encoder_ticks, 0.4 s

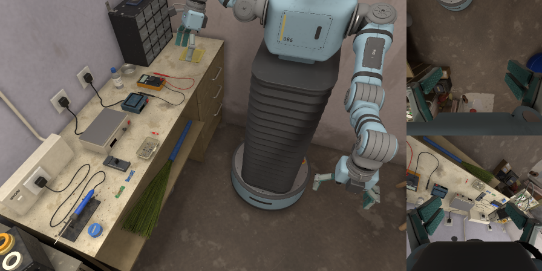R joints 23 123 140 -75 77 100, 275 -371 380, 34 -22 -91, 79 59 15, 120. L joints 68 0 46 0 -114 0, 551 212 202, 0 0 -100, 0 100 0, 120. Torso joints 359. Camera 988 16 902, -57 -28 -77, -36 93 -6
2312,3447,3641,1200,2922,3182,120,2820,2048,2571,2047,753,2047,120,359

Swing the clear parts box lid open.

2127,3367,3468,1211,2839,3248,120,2820,2048,2571,2047,753,2047,120,359
